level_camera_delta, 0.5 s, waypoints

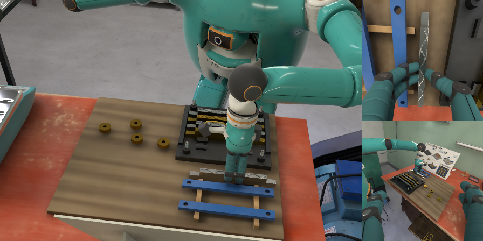R -127 408 1120, 42 32 -85, -83 -23 -50, 126, tips 0 -75 146, 12 74 147, -12 74 147. L 137 686 670, 0 100 0, 12 0 99, 7, tips 0 11 145, 12 -12 146, -12 -12 146. Base. Camera 725, 2 63 78, 100 -3 0

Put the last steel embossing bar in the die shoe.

R500500500 L500459502500500500493t500476486i500520491m500520491 B500500500
